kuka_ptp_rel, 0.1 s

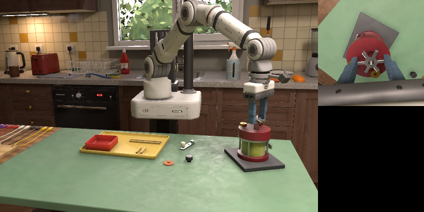R joints -39 48 68 0 64 169, 581 425 154, 0 0 -100, 77 -64 0, 51. Torso joints 535. Base. Camera 1568 271 438, -96 -17 -24, -17 99 -2

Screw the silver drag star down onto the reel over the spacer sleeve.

PTP_REL {A1 0.00, A2 -0.06, A3 0.12, A4 0.00, A5 -0.16, A6 0.21}
GRIP(65.8)
